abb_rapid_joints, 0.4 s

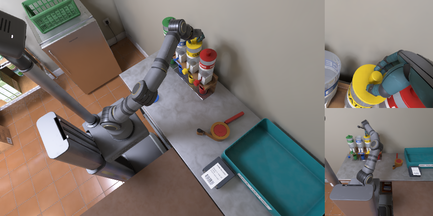R joints 38 49 85 65 111 -65 -124, 636 63 373, 12 28 -95, 95 -32 2, 31, tips 13 18 104, 18 61 106, 3 62 105. Torso joints 587. Base. Camera 133 -492 1082, 17 42 -89, 81 -58 -12
MoveAbsJ [37.5,48.8,84.6,64.8,110.6,-65.4,-123.5], vmax, fine, tool0;
g_MoveTo 31.3;
Set_thumb [12.8,17.7,104.1];
Set_index [18.3,61.4,105.6];
Set_middle [2.9,61.8,105.1];
Set_torso [586.9];
Set_base [0.0,0.0,0.0];

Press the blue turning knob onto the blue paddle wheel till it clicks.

MoveAbsJ [36.6,48.2,85.4,61.2,111.5,-67.9,-126.0], vmax, fine, tool0;
g_MoveTo 35.0;
Set_thumb [12.9,16.3,104.1];
Set_index [17.3,62.7,105.6];
Set_middle [3.0,62.7,105.1];
Set_base [-0.1,0.0,0.0];
